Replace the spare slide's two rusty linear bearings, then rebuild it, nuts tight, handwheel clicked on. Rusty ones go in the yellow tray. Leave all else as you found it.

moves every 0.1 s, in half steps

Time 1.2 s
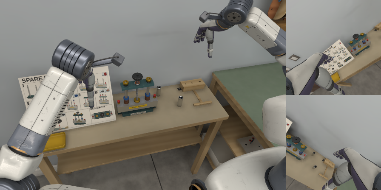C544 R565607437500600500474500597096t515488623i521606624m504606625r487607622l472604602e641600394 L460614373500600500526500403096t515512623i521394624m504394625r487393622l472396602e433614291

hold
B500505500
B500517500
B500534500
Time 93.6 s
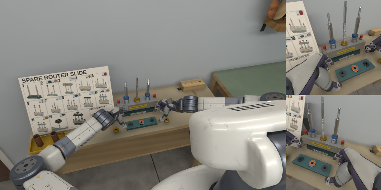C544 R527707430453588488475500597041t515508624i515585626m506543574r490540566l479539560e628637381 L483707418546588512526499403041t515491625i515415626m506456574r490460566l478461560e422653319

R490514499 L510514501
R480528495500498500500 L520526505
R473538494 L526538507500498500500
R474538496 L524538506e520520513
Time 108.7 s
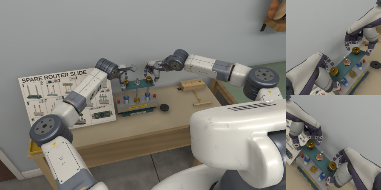C544 R514665454477597500447487584039t514510624i515584625m507545568r490541560l478540554e607614388 L483665446521597511494512401039t515490624i515417625m507456568r490459560l478460555e435631342

R502510489530498500500m500499505r500501503l500500503e522488496 L504510490525500517500m500500505r500499503l500500503
R504510490525498499500m500499504r500500502l500500502 L504508490522500515500m500501504r500500502l500500502e479506481
R504508490521500498500r500500502 L502506491519502512500e482502484
R508504488514500499500 L499504486e485504487
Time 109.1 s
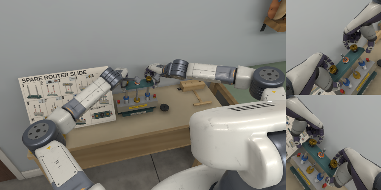C544 R514667452478596519446471579040t515509624i515584625m507544574r490541564l478540558e612613388 L484667444510595528491529405040t515491625i515416625m507457574r490459564l478460558e431632338

R512502484r500499501l501500501 L499502480504500501500r500500502l501500501e487504488
R526500489 L512502475
R536500493r500499501 L524500471r500501501
R539498487l500499501 L522500464l500501501
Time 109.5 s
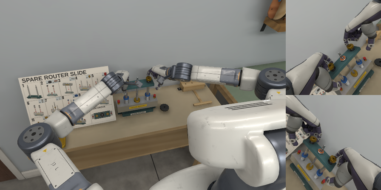C544 R519667450477595521446470578043t515509624i515590625m507544574r490540565l479540559e617614386 L486668439510595529491530405043t515491625i515409625m507457574r490460566l479460559e428633336

R531498472i500493500 L508498459i501507501
R511496458i501492500 L484498461i500509501
R485498457i501492500 L462498473i499509501
R465500473i501496501 L453502498i498507500
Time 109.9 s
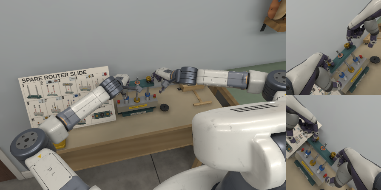C544 R521667443477595521446470579039t515509624i515581625m507544574r490540566l478539560e622614385 L484667433510595529490530405038t515491625i517420626m507457574r490460566l478461560e424634331

R456504492i501500501 L454504521
R464504513i500502500 L476504535
R477502528i500506500 L498500538i499496500
R499500537i500506500 L521500530i500495500
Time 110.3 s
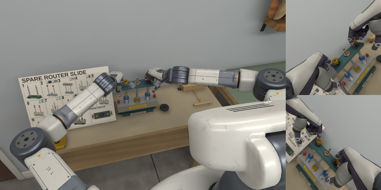C544 R514667445477595520445470578037t514509624i516579625m507544574r490540566l478539560e616614387 L478668439510595529492529405036t515491625i514423626m507457574r490460566l478461560e425634332

R517500537i499507500 L536498520i500492500
R534500531i498507499 L545498504i501492500
R548500519i497505499 L550498486i502496500e509494511
R548498495 L538496470i504501500e494496495
